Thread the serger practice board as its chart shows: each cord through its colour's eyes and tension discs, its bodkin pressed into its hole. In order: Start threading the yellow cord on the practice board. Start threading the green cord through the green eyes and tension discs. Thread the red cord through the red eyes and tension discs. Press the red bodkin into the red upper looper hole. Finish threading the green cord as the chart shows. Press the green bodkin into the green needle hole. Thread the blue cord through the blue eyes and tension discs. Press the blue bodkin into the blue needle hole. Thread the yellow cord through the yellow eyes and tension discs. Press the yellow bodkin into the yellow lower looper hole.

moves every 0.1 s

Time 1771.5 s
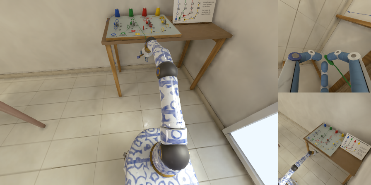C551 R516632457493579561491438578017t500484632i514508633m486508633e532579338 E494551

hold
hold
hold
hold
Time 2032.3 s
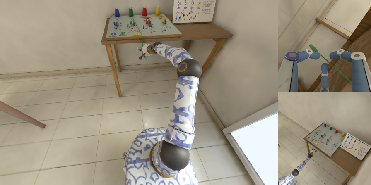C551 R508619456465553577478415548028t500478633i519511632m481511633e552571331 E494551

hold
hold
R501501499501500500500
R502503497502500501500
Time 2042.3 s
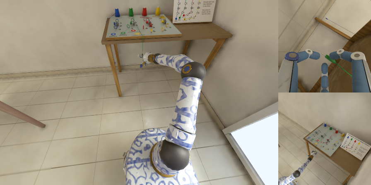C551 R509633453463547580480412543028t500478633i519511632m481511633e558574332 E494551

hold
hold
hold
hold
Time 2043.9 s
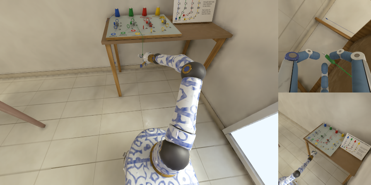C551 R509633453463547580480412543028t500478633i519511632m481511633e558574332 E494551

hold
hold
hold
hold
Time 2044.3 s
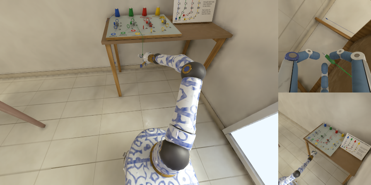C551 R509633453463547580480412543028t500478633i519511632m481511633e558574332 E494551

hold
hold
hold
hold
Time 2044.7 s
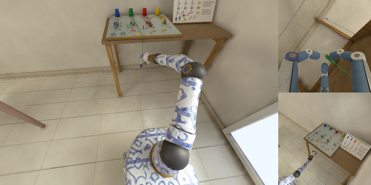C551 R509633453463547580480412543028t500478633i519511632m481511633e558574332 E494551

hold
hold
R502497501
R504494501
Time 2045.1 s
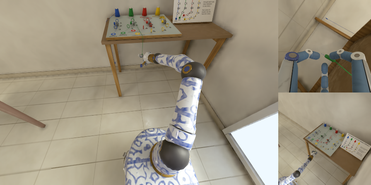C551 R510632454463547580480412543028t500478633i519511632m481511633e558574332 E494551

R505492502
R506492502
R506493502
R505492503
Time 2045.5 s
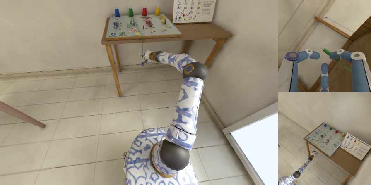C551 R512629455463547580480412543028t500478633i519511632m481511633e559574331 E494551

R505492503
R506492502
R505492502
R504493502
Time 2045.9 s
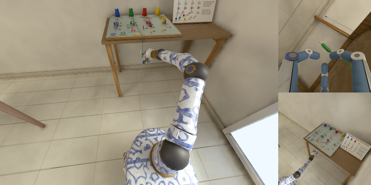C551 R514626456463547580480412543028t500478633i519511632m481511633e560574331 E494551

R502496503
R500498504
R499500504
R499500503
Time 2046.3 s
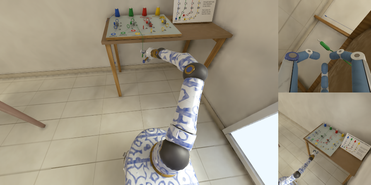C551 R514625457463547580480412543028t500478633i519511632m481511633e560575331 E494551

R498500503
R498500504
R498500504
R499500503
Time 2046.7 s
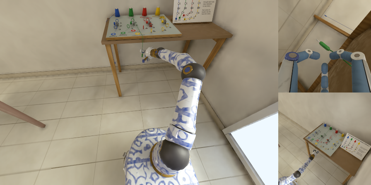C551 R513625459463547580480412543028t500478633i519511632m481511633e559576333 E494551

R499500503
R498499504
R498499504
R498500503
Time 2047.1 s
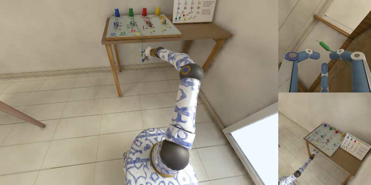C551 R513625460463547580480412543028t500478633i519511632m481511633e558578334 E494551

R499500502
hold
hold
hold
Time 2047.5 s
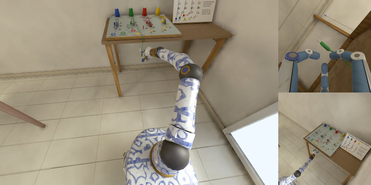C551 R513625461463547580480412543028t500478633i519511632m481511633e557578334 E494551

hold
hold
hold
hold
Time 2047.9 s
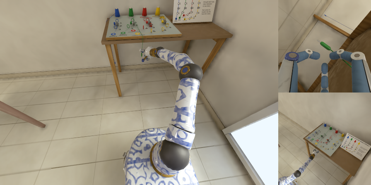C551 R513625461463547580480412543028t500478633i519511632m481511633e557578334 E494551

hold
hold
hold
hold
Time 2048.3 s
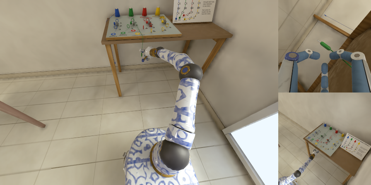C551 R513625461463547580480412543028t500478633i519511632m481511633e557578334 E494551

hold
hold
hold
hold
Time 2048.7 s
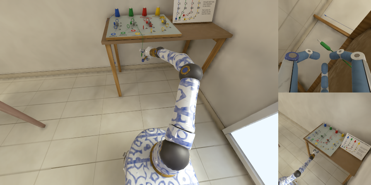C551 R513625461463547580480412543028t500478633i519511632m481511633e557578334 E494551

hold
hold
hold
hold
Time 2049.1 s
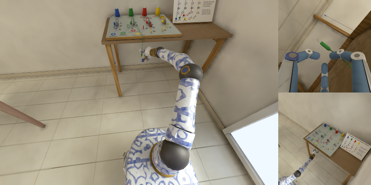C551 R513625461463547580480412543028t500478633i519511632m481511633e557578334 E494551

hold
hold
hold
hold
